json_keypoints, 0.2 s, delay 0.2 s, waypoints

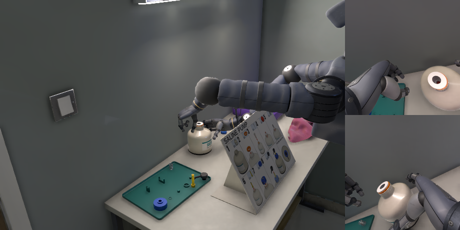R 638 70 86, 31 87 -39, 94 -33 0, 96, tips 15 -30 113, 21 123 113, 4 123 114, -13 124 110, -29 119 91. L 640 190 150, 0 -1 -100, -88 -48 1, 16, tips 15 -25 125, 15 -69 125, 7 -44 74, -10 -40 66, -22 -39 59. Base. Camera -217 1121 775, 66 -64 -40, -71 -70 -6
{"right": {"points": [601.1, -34.6, 132.8, 583.0, 88.8, 86.0, 692.5, 50.5, 86.3], "thumb": [14.9, -29.5, 112.9], "index": [21.0, 122.8, 113.1], "middle": [3.9, 123.4, 113.9], "ring": [-12.5, 124.1, 110.3], "little": [-28.7, 118.8, 90.6]}, "left": {"points": [640.1, 191.3, 269.6, 623.8, 181.7, 149.7, 655.5, 199.1, 149.5], "thumb": [14.8, -25.2, 124.6], "index": [15.5, -68.7, 125.0], "middle": [6.6, -43.8, 74.0], "ring": [-9.5, -40.4, 65.6], "little": [-21.5, -39.2, 59.1]}, "base": [0.0, 0.0, 0.000]}

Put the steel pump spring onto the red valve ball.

{"right": {"points": [600.8, -35.0, 132.9, 582.7, 88.5, 86.1, 692.2, 50.1, 86.3], "thumb": [15.0, -29.8, 112.7], "index": [20.9, 122.6, 113.2], "middle": [3.9, 123.5, 113.6], "ring": [-12.7, 124.8, 109.8], "little": [-28.9, 119.8, 89.1]}, "left": {"points": [634.6, 273.2, 229.3, 621.5, 260.0, 109.3, 647.4, 285.5, 109.2], "thumb": [15.1, -25.0, 124.5], "index": [15.4, -68.9, 125.0], "middle": [6.5, -43.8, 73.1], "ring": [-9.5, -40.1, 65.2], "little": [-21.1, -38.4, 58.5]}, "base": [-0.1, 0.0, 0.000]}
